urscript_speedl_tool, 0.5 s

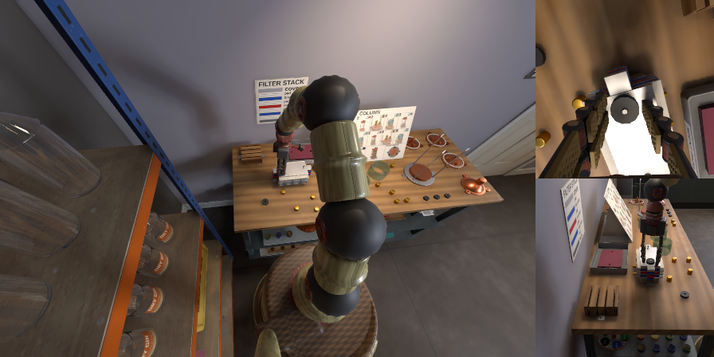R 73 811 610, 0 100 -1, 13 0 99, 43. Base. Camera 927, 0 83 55, 100 0 0

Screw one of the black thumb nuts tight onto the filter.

speedl(in_tool([-0.001, 0.001, 0.000, 0.01, 0.01, -1.48]), a=5)
rq_move(172)
set_base([0.000, 0.000, 0.000])
